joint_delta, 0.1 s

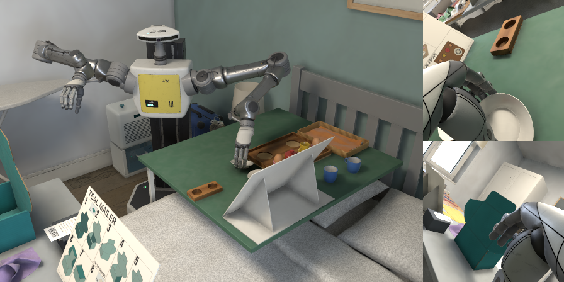R joints 144 109 -117 144 -128 61 -102, 497 -303 262, 58 -1 -81, 81 -2 58, 69, tips 12 8 134, 25 94 136, 7 93 135, -11 94 131. L joints 53 108 -71 134 58 -37 54, 516 436 44, 0 0 -100, -99 14 0, 84, tips 10 0 136, 25 -100 136, 7 -100 135, -11 -100 132. Torso joints 554. Base. Camera 2108 470 978, -88 -9 -47, -10 100 -1

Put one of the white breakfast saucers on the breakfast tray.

R500501500500501500500500t500500500i500500500m500500500r500500500 L509544509512560512454493t499495500i500502500m500502500r500501500 B500500500
